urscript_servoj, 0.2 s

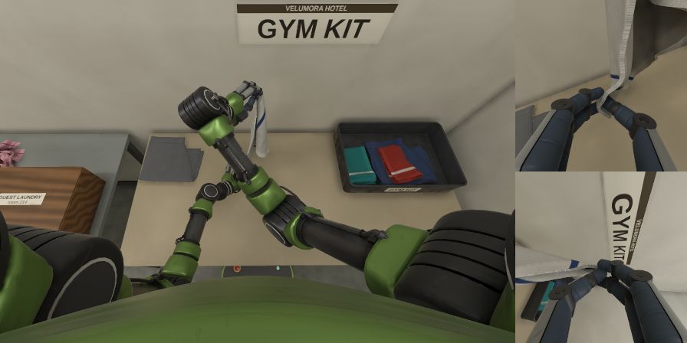R joints -44 27 100 -44 -114 56, 605 4 538, 79 -59 -17, 16 -7 98, 0, tips 0 0 143, 12 4 146, -12 -4 144. L joints -8 -11 84 64 -42 6, 550 88 168, 92 -14 -37, -27 -90 -34, 0, tips 0 7 146, 12 -4 147, -12 -4 147. Torso joints 844. Base. Head 0 64. Camera 95 1 1028, 44 0 -90, 0 -100 0
servoj([-0.7752, 0.4712, 1.7517, -0.7761, -1.9826, 0.9791]) # right
rq_move(255) # right
set_thumb([0.000, 0.000, 0.143]) # right
set_index([0.012, 0.004, 0.146]) # right
set_middle([-0.012, -0.004, 0.144]) # right
servoj([-0.1400, -0.1867, 1.4615, 1.1194, -0.7344, 0.1052]) # left
rq_move(255) # left
set_thumb([0.000, 0.007, 0.146]) # left
set_index([0.012, -0.004, 0.147]) # left
set_middle([-0.012, -0.004, 0.147]) # left
set_torso([0.844])
set_base([0.000, 0.000, 0.0000])
set_head([-0.0013, 1.1165])

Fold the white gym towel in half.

servoj([-0.7270, 0.3529, 1.9484, -0.7188, -2.0041, 0.8590]) # right
set_thumb([0.000, 0.026, 0.124]) # right
set_index([0.012, -0.020, 0.132]) # right
set_middle([-0.012, -0.022, 0.132]) # right
servoj([-0.0947, -0.2420, 1.5890, 0.9355, -0.8385, 0.1722]) # left
set_thumb([0.000, -0.026, 0.124]) # left
set_index([0.012, 0.023, 0.131]) # left
set_middle([-0.012, 0.021, 0.132]) # left
set_base([0.000, 0.000, -0.0003])
